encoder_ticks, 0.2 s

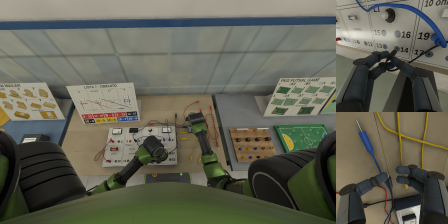R joints -11 -9 99 -9 -59 -163, 435 -161 16, -14 1 -99, -99 6 14, 15, tips 0 -17 129, 12 16 131, -12 15 130. L joints -45 -25 123 17 -92 136, 204 93 84, -11 41 -91, -8 -91 -40, 0, tips 0 5 142, 12 -14 147, -12 1 142. Torso joints 716. Base. Head 0 62. Camera 95 0 905, 47 0 -88, 0 -100 0
1922,1945,3178,1947,1374,192,15,0,-17,129,12,16,131,-12,15,130,1533,1759,3452,2238,1003,3598,0,0,5,142,12,-14,147,-12,1,142,716,0,0,2048,2048,2753

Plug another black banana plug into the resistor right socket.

1929,1950,3145,1960,1392,177,15,0,-17,129,12,15,131,-12,15,130,1531,1759,3427,2237,1028,3592,0,0,-16,129,12,11,135,-12,9,137,716,0,0,2048,2047,2753
